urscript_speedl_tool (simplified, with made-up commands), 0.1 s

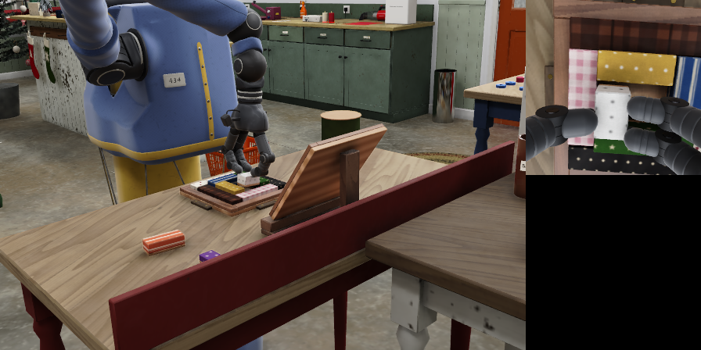R -54 463 1397, -6 100 -7, -65 1 76, 23, tips 0 -25 160, 15 21 160, -15 21 160. Base. Camera 524, -1 32 95, 100 4 0

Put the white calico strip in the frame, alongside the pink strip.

speedl(in_tool([0.019, 0.001, 0.018, -0.02, -0.32, 0.01]), a=5)
rq_move(241)
set_thumb([0.000, 0.000, 0.000])
set_index([0.000, 0.000, 0.000])
set_middle([0.000, 0.000, 0.000])
set_base([0.000, 0.000, 0.00])
